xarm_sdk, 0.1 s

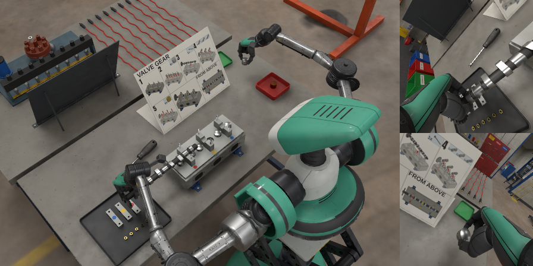R 686 -345 124, -1 10 -99, 100 6 0, 15, tips 15 25 124, 15 65 125, 7 45 62, -10 43 56, -22 41 51. L 439 444 131, -22 13 -97, -98 -4 22, 2, tips 15 -34 124, 16 -58 126, 7 -45 63, -10 -43 56, -22 -42 51. Base. Camera -263 698 1404, 47 -38 -80, -65 -76 -2
right.set_servo_cartesian([686.0, -345.1, 123.6, -179.9, -5.9, 93.7])
right.set_gripper_position(132)
right.move_thumb(15.3, 25.1, 123.7)
right.move_index(15.4, 64.7, 125.2)
right.move_middle(6.8, 45.3, 62.4)
right.move_ring(-9.8, 42.9, 55.8)
right.move_little(-21.7, 41.4, 51.0)
left.set_servo_cartesian([438.8, 443.8, 131.3, 167.5, 7.6, -89.3])
left.set_gripper_position(20)
left.move_thumb(15.4, -34.0, 123.9)
left.move_index(15.8, -57.7, 125.7)
left.move_middle(6.5, -44.9, 62.6)
left.move_ring(-9.8, -42.6, 55.8)
left.move_little(-22.0, -41.6, 51.0)
base.move(0.0, 0.0, 0.0)

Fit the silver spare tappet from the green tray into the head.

right.set_servo_cartesian([648.4, -341.1, 158.1, -179.8, -6.0, 93.7])
right.set_gripper_position(2)
right.move_thumb(16.3, 36.4, 121.0)
right.move_index(17.1, 52.5, 121.8)
right.move_middle(6.8, 44.5, 63.2)
right.move_ring(-9.9, 43.2, 55.6)
right.move_little(-21.3, 41.4, 51.0)
left.set_servo_cartesian([438.3, 442.7, 134.8, 167.6, 7.6, -89.1])
left.set_gripper_position(0)
left.move_thumb(20.9, -63.0, 110.9)
left.move_index(22.0, -27.8, 110.8)
left.move_ring(-9.8, -42.0, 56.1)
left.move_little(-21.7, -41.7, 51.1)
